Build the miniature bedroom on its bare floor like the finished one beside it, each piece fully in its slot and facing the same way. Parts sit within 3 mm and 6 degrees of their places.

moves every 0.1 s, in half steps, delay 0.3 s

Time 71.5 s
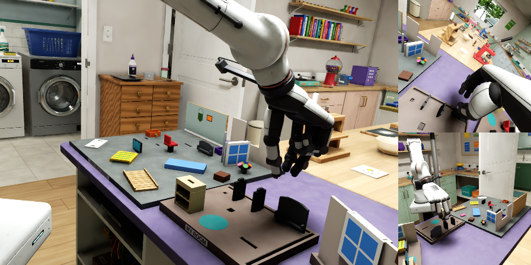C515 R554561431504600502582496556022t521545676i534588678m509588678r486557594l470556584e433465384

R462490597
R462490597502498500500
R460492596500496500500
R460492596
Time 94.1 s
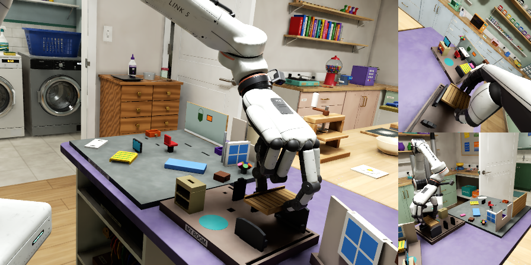C515 R550567401498600499560500420055t521526677i534603678m509603678r486560579l469560572e437467390

R498506498
R498506498
R496510500
R496518500
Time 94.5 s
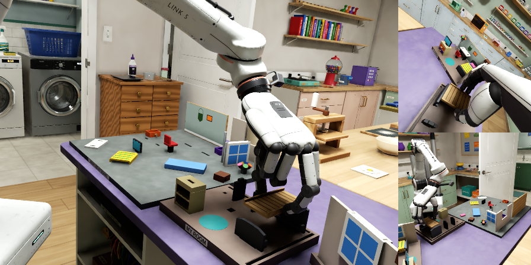C515 R550569402498600499561501421055t521526677i534603678m509603678r486560579l469560572e437467390

R498528498
R498532498
R498532498
R498532498
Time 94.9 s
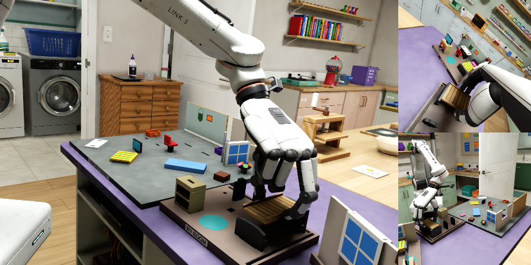C515 R549573402498600499561501420055t521526677i534603678m509603678r486560579l469560572e438468391

R498530498
R496516498
R498504500
hold
